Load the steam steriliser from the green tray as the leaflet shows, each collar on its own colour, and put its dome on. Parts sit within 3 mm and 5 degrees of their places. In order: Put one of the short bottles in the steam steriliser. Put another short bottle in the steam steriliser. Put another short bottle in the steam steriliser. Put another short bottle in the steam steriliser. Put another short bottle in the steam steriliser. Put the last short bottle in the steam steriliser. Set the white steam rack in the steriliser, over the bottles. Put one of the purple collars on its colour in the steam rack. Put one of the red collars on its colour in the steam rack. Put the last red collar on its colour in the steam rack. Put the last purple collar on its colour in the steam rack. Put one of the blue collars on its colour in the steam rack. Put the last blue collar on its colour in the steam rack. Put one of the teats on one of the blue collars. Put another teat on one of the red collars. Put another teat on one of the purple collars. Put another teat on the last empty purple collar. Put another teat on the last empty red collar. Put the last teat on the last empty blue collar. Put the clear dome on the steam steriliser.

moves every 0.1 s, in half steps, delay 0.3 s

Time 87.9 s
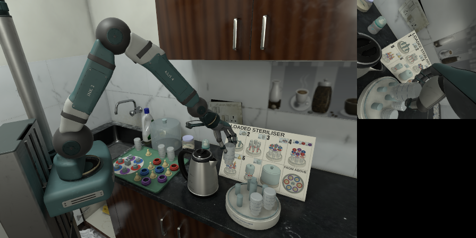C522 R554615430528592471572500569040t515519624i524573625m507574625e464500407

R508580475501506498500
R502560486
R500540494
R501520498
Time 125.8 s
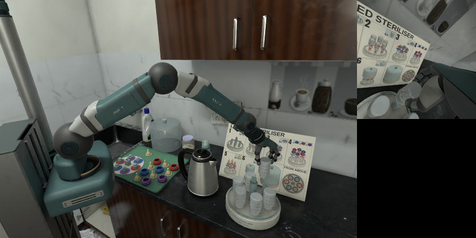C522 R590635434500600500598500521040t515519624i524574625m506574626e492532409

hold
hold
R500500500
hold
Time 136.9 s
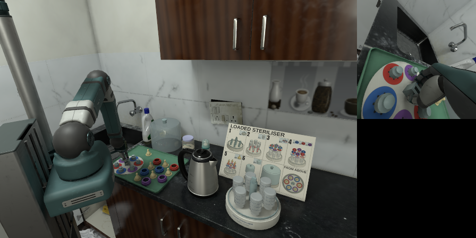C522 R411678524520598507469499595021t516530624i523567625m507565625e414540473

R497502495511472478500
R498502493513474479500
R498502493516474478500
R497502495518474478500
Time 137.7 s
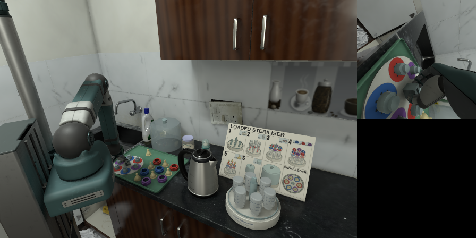C522 R410678524542583537434499576021t515530624i523567625m507565625e411545474

R500504494521484482500
R501504496518488485500
R501502496514490488500
R501502498511494491500
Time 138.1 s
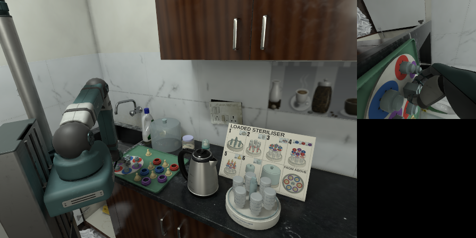C522 R410678524547570554424500566021t515530624i523567625m507565625e410551476

hold
R500500500497500501500
R500498500492504506500
R500498500489506507500
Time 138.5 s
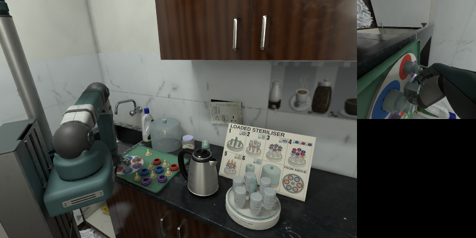C522 R410679524548562562422500562021t515530624i523567625m507565625e409555477

R502498501491506508500
R502498501494504506500
hold
R500500500
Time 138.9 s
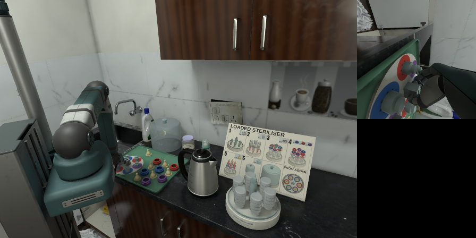C522 R410679523547568556424500565021t515530624i523567625m507565625e409552476

R500500500500500500500
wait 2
R500486500t500514496i500494499m499494497
R502470501
R511452499500502500500i500493499
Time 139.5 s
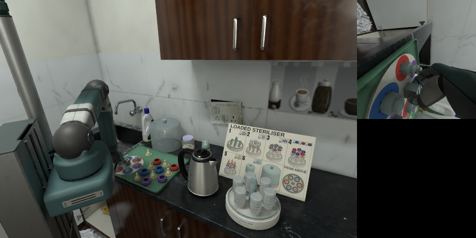C522 R410678523547569555424500565021t515530624i523566625m507565625e410551476

R522438497500504500500t501514496
R540424492500508500500
R557416487500512500500
R569414482500516500500
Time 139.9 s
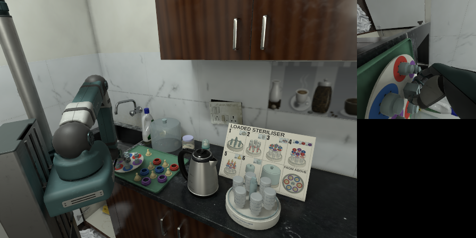C522 R412670523548569554425500567020t514530624i524566625m506565624e411542474

R576418479500518500500
R582424474500518500500
R583428470501520498500
R586432467501520498500
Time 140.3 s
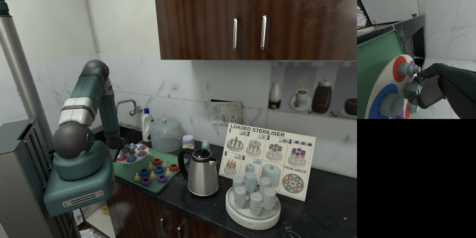C522 R425652520553570549433500574020t514530624i524566625m506565624e419525466

R590434464501522498500
R591440460500522500500
R592444456500524500500
R595448453498524499500t503514496
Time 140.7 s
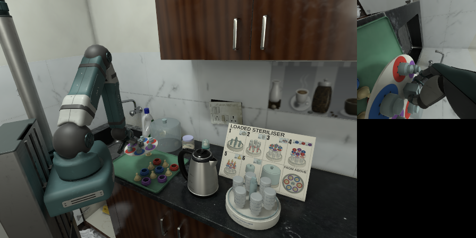C522 R445636512560569540445500584020t514530624i524566625m506565624e427512454

R596452451498526499500
R596456449501526498500
R597460447501526498500
R598464446501526498500
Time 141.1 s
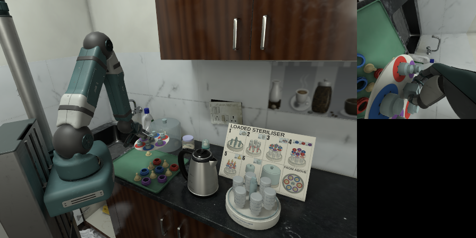C522 R461627503565570530458500591020t515530624i524566625m506565624e434502441

R598468444500528500500
R599472442498528499500
R600476440498528499500
R600478438501528498500
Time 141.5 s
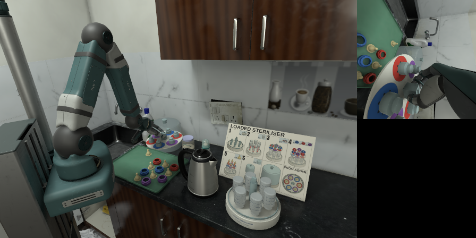C522 R480619492570569517476500597020t515530624i524566625m506565624e439497431

R599482435501528498500
R599486435500528500500i498493498m500494499
R599488435498528499500
R599492434499526497500
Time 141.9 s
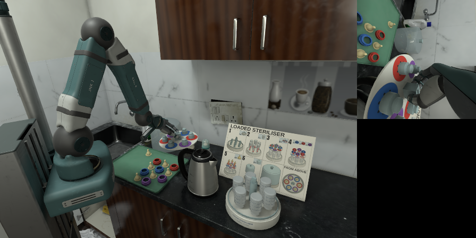C522 R499615479572569503496500600020t515530624i524566625m506565624e443495423

R598494433499526497500
R598498431500526500500
R598500431500526500500
R596504430500524500500
